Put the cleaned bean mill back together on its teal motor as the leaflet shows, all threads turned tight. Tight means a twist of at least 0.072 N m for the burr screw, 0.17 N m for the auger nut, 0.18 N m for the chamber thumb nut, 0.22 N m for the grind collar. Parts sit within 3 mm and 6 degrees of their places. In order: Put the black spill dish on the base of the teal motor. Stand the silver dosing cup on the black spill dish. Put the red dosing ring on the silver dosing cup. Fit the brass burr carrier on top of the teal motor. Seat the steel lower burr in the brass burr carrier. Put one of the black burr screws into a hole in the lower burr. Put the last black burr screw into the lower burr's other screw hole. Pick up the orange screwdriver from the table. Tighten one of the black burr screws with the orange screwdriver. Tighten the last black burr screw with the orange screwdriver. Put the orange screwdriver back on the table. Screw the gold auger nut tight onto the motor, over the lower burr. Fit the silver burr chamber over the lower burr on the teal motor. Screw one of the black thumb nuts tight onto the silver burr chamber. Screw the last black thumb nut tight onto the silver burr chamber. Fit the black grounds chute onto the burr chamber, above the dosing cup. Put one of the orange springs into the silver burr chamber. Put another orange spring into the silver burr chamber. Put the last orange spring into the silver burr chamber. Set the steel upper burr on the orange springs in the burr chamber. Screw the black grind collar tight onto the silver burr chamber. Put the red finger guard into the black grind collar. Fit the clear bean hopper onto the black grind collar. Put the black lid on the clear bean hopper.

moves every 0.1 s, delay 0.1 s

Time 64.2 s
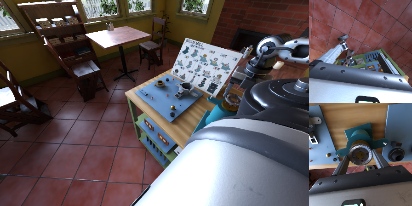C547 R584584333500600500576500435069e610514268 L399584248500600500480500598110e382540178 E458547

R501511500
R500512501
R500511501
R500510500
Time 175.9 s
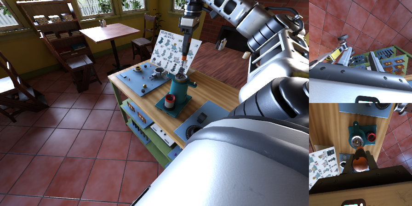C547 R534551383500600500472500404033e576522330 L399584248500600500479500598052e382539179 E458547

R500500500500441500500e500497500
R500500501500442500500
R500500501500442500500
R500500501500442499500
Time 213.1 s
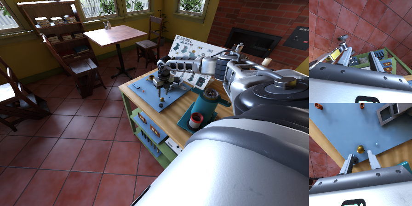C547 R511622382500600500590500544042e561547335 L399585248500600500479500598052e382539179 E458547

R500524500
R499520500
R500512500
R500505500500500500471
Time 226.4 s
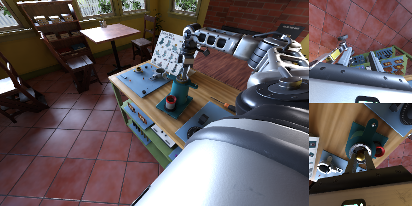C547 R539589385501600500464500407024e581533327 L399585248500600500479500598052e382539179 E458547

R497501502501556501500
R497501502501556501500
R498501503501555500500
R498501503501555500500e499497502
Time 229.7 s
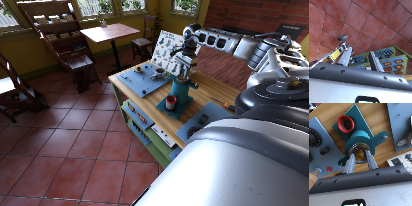C547 R538589385500600500433500574033e581533327 L399585248500600500479500598052e382539179 E458547

R500500501500441500500
R500500500500441500500
R500500500500441500500
R500500500500440500500
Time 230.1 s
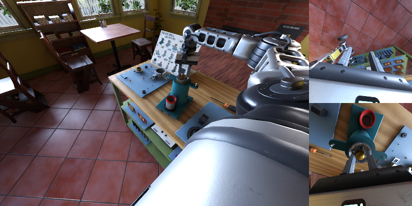C547 R538589385500600500401500483033e581533327 L399585248500600500479500598052e382539179 E458547

R499500500500440500500
R499500500501441500500
R500500500501441500500
R501500500500441500500
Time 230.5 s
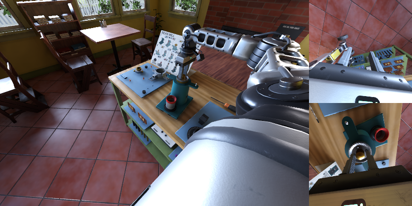C547 R538589385500600500442500418033e581533327 L399585248500600500479500598052e382539179 E458547

R500500500500441500500
R500500499500441500500
R500500499500440500500
R500500500500440500500
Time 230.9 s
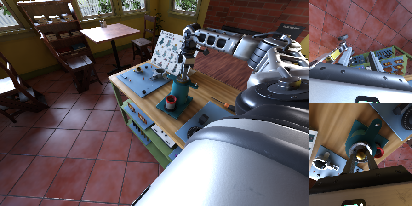C547 R538589385500600500528500404033e581533327 L399585248500600500479500598052e382539179 E458547

R500500500500441500500
R500500500500441500500e500497501
R500500500500441500500
R500500500500441500500
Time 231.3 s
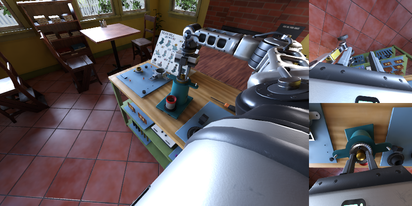C547 R538589385500600500592500462033e581532327 L399585248500600500479500598052e382539179 E458547

R500501500500441500500
R500500500500445500480
R500500500500465500500
hold
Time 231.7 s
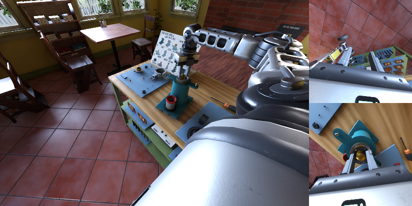C547 R538589385500600500590500544024e581532327 L399585248500600500479500598052e382539179 E458547

R499500500500498500500
hold
hold
R499500500500525500500
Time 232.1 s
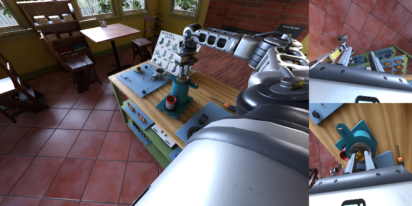C547 R538589385500600500591500542024e581532327 L399585248500600500479500598052e382539179 E458547

R499500500500550500500
R499500500500559500500
R499500500500560500500
R498500500500560500500
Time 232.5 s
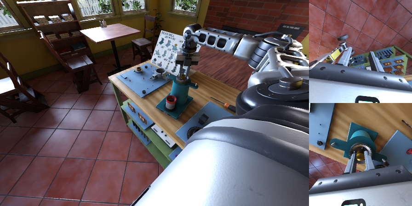C547 R538589385500600500595500468024e581533327 L399585248500600500479500598052e382539179 E458547

R498500500500560500500
R498500500500560500500
R498500500500560500500
R497500501500560500500
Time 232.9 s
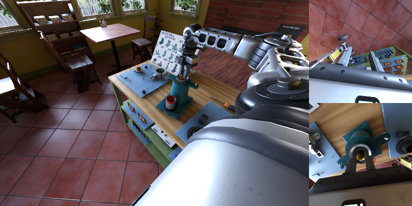C547 R538589385500600500534500406024e581533327 L399585248500600500479500598052e382539179 E458547

R497500501500560501500e499497502
R497500501500560501500
R497500502500560501500
R497500502500560501500
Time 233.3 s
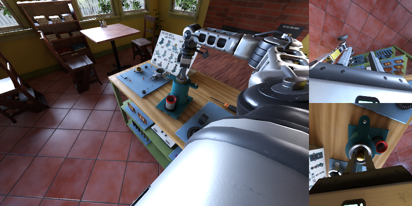C547 R538589385501600500448500415024e581532327 L399585248500600500479500598052e382539179 E458547

R498500502501560501500
R498500502501560501500
R498500503501560500500
R498500503501561500500
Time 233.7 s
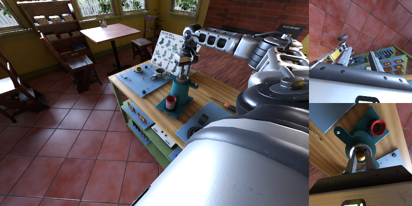C547 R538589385500600499400500498024e581533327 L399585248500600500479500598052e382539179 E458547

R499500503501561500500
R499500503501560500500
R499500503501560500500
R499500502501560500500
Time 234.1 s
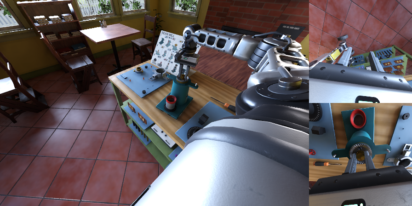C547 R538589385500600499428500570024e581533327 L399585248500600500479500598052e382539179 E458547

R500500502501560500500
R500500502500561500500
R500500502500561500500
R500500501500560500500
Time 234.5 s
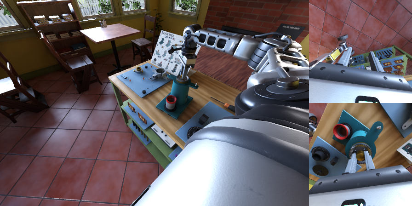C547 R538589385499600500521500598024e581533327 L399585248500600500479500598052e382539179 E458547

R500500501500556500500
R500500501500535500500
R500500501500512500500
hold
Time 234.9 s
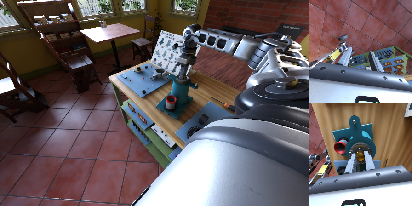C547 R538589385499600500559500580024e581533327 L399585248500600500479500598052e382539179 E458547

hold
R500500500500500500510
R500500500500500500509
hold
hold
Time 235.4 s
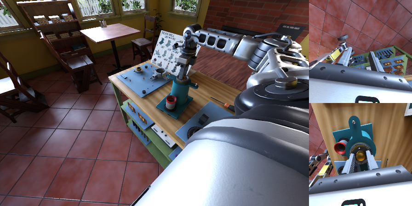C547 R538589385499600500560500580033e581533327 L399585248500600500479500598052e382539179 E458547

R500500500500488500500e500497501
R500500501500466500500
R500500501500450500500
R500501500500445500500
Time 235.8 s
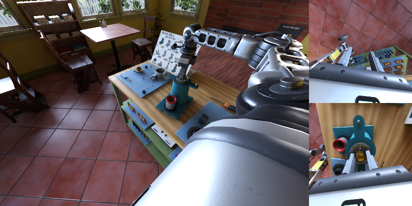C547 R538589385499600500519500598033e581533327 L399585248500600500479500598052e382539179 E458547

R500500500500445500500
R500500500501445500500
R500500500501444500500
R500500500500444500500
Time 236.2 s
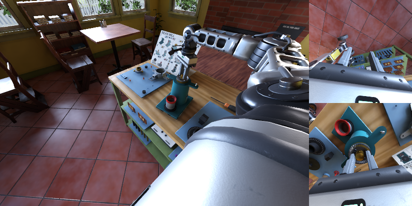C547 R538589385499600500449500586033e581533327 L399585248500600500479500598052e382539179 E458547

R500500500500445500500
R500500500500445500500
R500500500501445500500
R500500500501445500500
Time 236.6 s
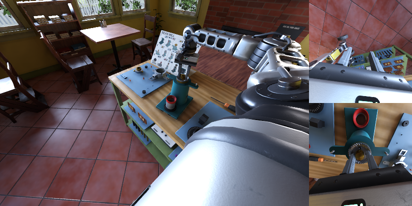C547 R538589385499600500402500520033e581533327 L399585248500600500479500598052e382539179 E458547

R500500500500445499500
R500500500500445499500
R500500500500445500500
R500499500500445500500e501496500
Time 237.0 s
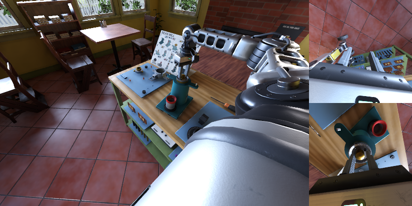C547 R538589385500600500426500433033e581533327 L399585248500600500479500598052e382539179 E458547

R500500500500444500500
R500500500500444500500
R500500500500445500500
R500500500500445500500
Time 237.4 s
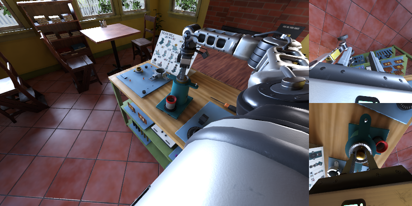C547 R538589385500600500501500400033e581533327 L399585248500600500479500598052e382539179 E458547

R500500500500445500500
R500500500500445500500
R500500500500445500500
R500500499500445500500
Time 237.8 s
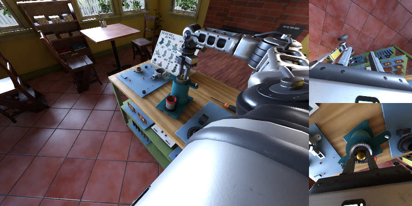C547 R538589385500600501567500426033e581533327 L399585248500600500479500598052e382539179 E458547

R500500499500445500500
R500500500500444500500
R500500500500457500480
R500500500500480500500
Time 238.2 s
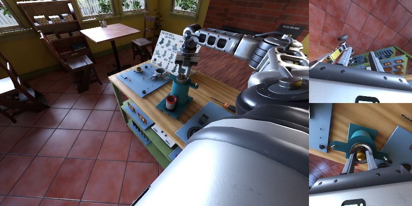C547 R538589385500600500600500504024e581533327 L399585248500600500479500598052e382539179 E458547

R499500500500495500500
hold
hold
hold
R499500500500523500500
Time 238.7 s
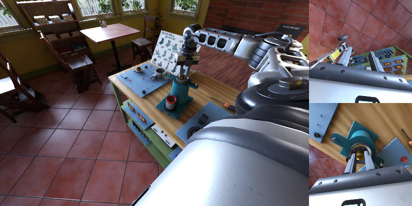C547 R538589385500600500600500508024e581533327 L399585248500600500479500598052e382539179 E458547

R499500500500546500500
R498500500500555500500
R498500500500556500500
R498500500500556501500
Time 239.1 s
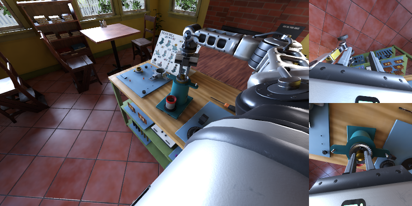C547 R538589385500600500578500438024e581533327 L399585248500600500479500598052e382539179 E458547

R498500501500556501500
R498500501500556501500e500497501
R498500501500556501500
R498500501500556501500
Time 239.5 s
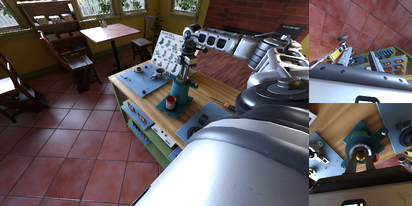C547 R538589385500600500517500401024e581532327 L399585248500600500479500598052e382539179 E458547

R498500501500556501500
R498500502500556500500
R498500502500557500500
R498500502501557501500
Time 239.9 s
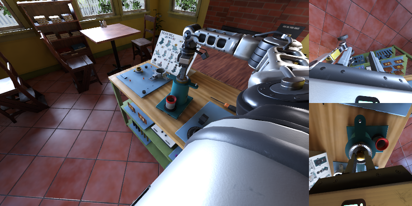C547 R538589385501600499430500428024e580533328 L399585248500600500479500598052e382539179 E458547

R499500502501557500500
R500500500500556500500
R500500499500557500500
R499500499500557500500
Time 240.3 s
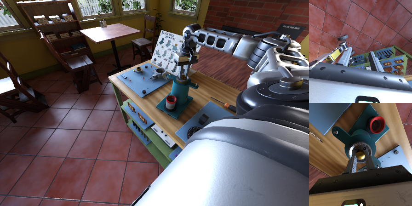C547 R538589386500600500400500493025e581533327 L399585248500600500479500598052e382539179 E458547

R499500499500557500500
R498500500500558501500
R498500500500557501500
R498500500500556501500
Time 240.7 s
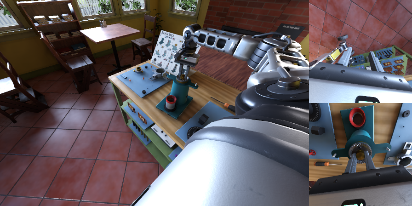C547 R538589385500600500429500570025e581533327 L399585248500600500479500598052e382539179 E458547

R499500501500557500500
R499500501500557500500e500497501
R499500501500554500500
R500500501500534500500
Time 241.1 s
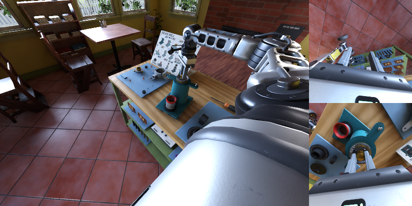C547 R538589385500600500504500600024e581532327 L399585248500600500479500598052e382539179 E458547

hold
R501500501500503500500
hold
R501500501500501500512
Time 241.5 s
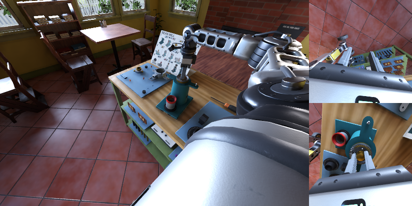C547 R538589385500600500522500597024e581532327 L399584248500600500479500598052e382539179 E458547

hold
hold
hold
hold
hold
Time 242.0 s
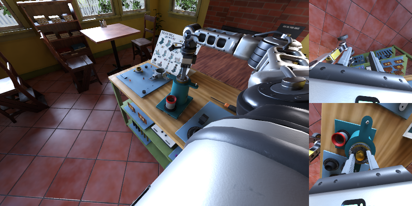C547 R538589385500600500523500597036e581532327 L399584248500600500479500598052e382539179 E458547

R500487500
R503476500500499500500
R518477502500490500500
R535488504500479500540
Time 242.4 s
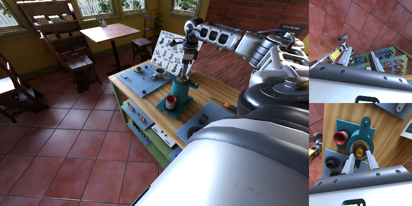C547 R544581386500600500513500599036e582531326 L399585248500600500479500598052e382539179 E458547

R550504505500469500540
R556521506500462500540
R551537506500460500534
R543546505500461500500
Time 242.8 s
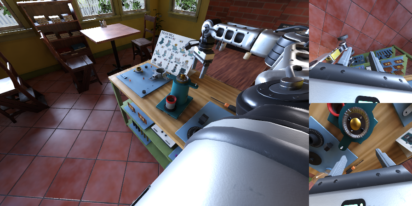C547 R563590388500600500465500594110e588528321 L399584248500600500479500598052e382539179 E458547

R534544504501467500500
R526534503501474500500
R514519502501485499500
hold
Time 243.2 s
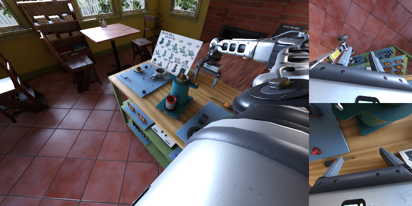C547 R575604389500600500433500574110e588530321 L399584248500600500479500598052e382539178 E458547

R500500500500500500500
hold
R499500500
R499500500
B505500500
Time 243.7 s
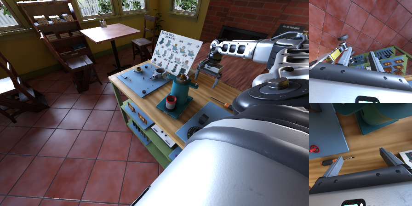C547 R575605389500600500432500574110e588530321 L399584248500600500479500598052e382539179 E458547

B514500500
B525500500
B535500500
B543500500
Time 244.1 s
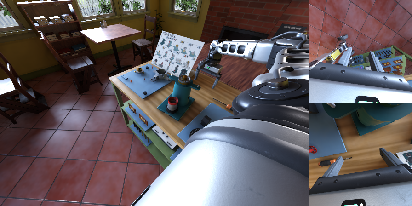C547 R575604390500600500432500574110e587530323 L399584248500600500479500598052e380539180 E458547

B550500499
B556500499
B562500500
B565500500
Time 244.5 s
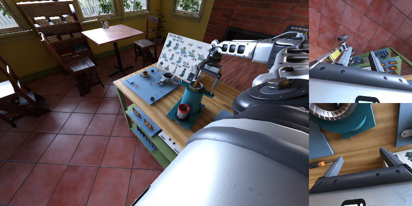C547 R575604390500600500432500574110e588530321 L399584248500600500479500598052e382539179 E458547

B567500499
B567500499
B566500500
B564500500
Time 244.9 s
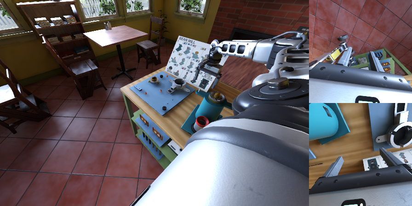C547 R575605389500600500433500574110e586530324 L399584248500600500479500598052e380539181 E458547

B560500499
B553500499
B546500500
B539500500
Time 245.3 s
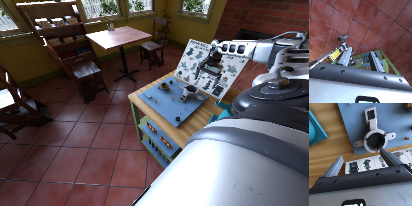C547 R575605389500600500433500574110e587530323 L399585248500600500479500598052e381539180 E458547

B530500500
B520500500
B510500500
hold
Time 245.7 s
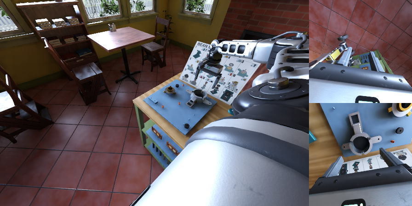C547 R575605389500600500433500574110e588530321 L399585248500600500479500598052e382539179 E458547

hold
hold
hold
R500503500
